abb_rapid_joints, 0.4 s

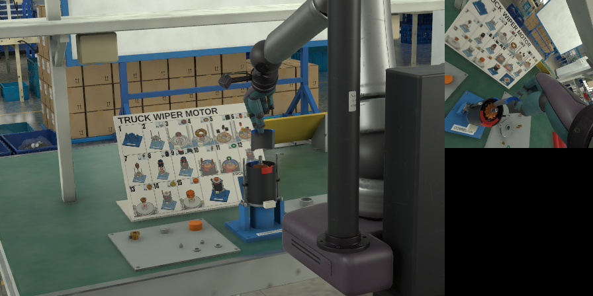R joints 15 19 26 105 -56 30 51, 584 8 256, 5 -20 -98, 99 -9 7, 0, tips 16 38 124, 17 56 126, 7 45 63, -10 43 56, -22 42 51. Torso joints 695. Base. Camera -1074 771 662, 90 -36 -24, -38 -93 -3
MoveAbsJ [15.3,18.6,25.6,104.7,-56.0,29.6,51.2], vmax, fine, tool0;
g_MoveTo 0.0;
Set_thumb [15.6,38.5,124.3];
Set_index [17.2,55.8,125.5];
Set_middle [6.6,44.9,62.6];
Set_ring [-9.8,43.4,55.6];
Set_little [-22.1,42.0,51.2];
Set_torso [694.6];
Set_base [0.0,0.0,0.0];

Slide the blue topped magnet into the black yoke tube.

MoveAbsJ [10.0,21.8,21.8,105.7,-64.0,28.3,61.4], vmax, fine, tool0;
Set_thumb [17.9,55.5,117.3];
Set_index [19.0,39.8,118.7];
Set_middle [6.6,44.9,62.5];
Set_ring [-9.9,43.7,55.4];
Set_little [-21.6,41.3,51.3];
Set_base [0.1,-0.2,0.0];
